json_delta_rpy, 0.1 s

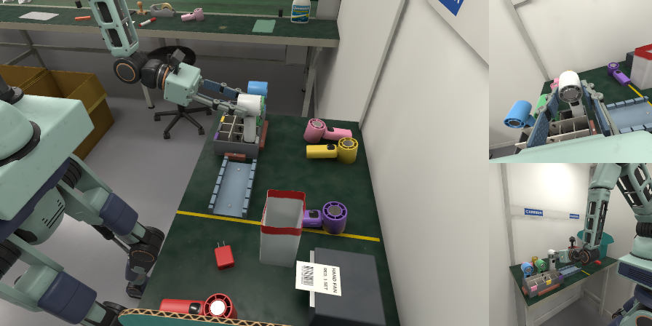R 431 296 967, 96 2 -29, 2 -100 0, 50. Base. Camera 555 -301 1362, -14 70 -71, 98 18 -1

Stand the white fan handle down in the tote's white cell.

{"arm": {"position": {"x": 0.1, "y": 0.1, "z": -9.2}, "grip": 0.29}}
